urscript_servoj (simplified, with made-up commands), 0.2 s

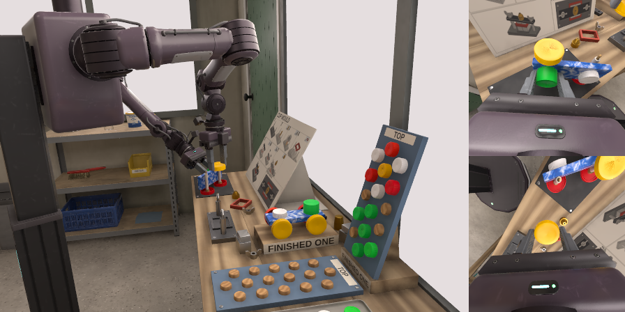R joints 93 17 -111 96 -71 1 63, 443 -41 134, 0 -1 -100, 97 26 -1, 50. L joints 71 52 -123 89 7 15 -116, 516 128 49, 36 -73 -58, -90 -44 0, 41. Torso joints 806. Base. Camera -162 -1026 474, 55 80 -26, 82 -58 -5
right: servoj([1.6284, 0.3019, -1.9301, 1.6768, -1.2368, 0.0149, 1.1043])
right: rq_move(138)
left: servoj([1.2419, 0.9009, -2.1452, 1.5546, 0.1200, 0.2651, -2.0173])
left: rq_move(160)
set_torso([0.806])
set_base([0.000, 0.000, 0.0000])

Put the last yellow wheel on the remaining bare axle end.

right: servoj([1.6380, 0.1193, -1.9348, 1.5449, -1.2214, 0.0672, 1.0231])
right: rq_move(161)
left: servoj([1.2526, 0.9097, -2.1453, 1.5680, 0.1129, 0.2637, -2.0158])
left: rq_move(184)
set_torso([0.802])
set_base([0.000, 0.000, 0.0003])
